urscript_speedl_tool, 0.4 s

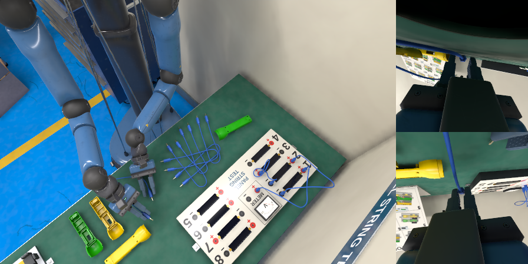R -199 928 121, 61 68 -41, 55 1 84, 12. L -202 992 214, 23 50 -84, 96 0 27, 27. Base. Camera 1011, -1 90 44, 100 1 0

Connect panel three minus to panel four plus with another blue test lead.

speedl(in_tool([0.000, 0.000, 0.000, 0.00, 0.00, 0.00]), a=5) # right
rq_move(254) # right
speedl(in_tool([0.000, 0.000, 0.000, 0.00, 0.00, 0.00]), a=5) # left
rq_move(255) # left
set_base([0.000, 0.000, 0.000])
